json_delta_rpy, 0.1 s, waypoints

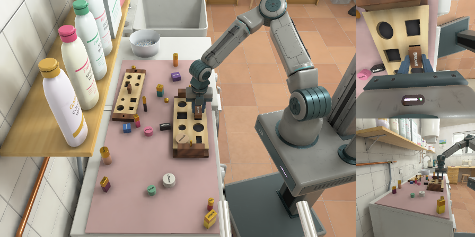R 387 -257 75, 0 0 -100, -97 26 1, 31. Base. Camera 692 601 1038, -16 -65 -75, -97 25 -1

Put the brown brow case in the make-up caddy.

{"arm": {"position": {"x": 0.0, "y": 0.2, "z": -6.8}, "rotation": {"roll": -0.7, "pitch": 0.2, "yaw": 0.3}, "grip": 0.21}}
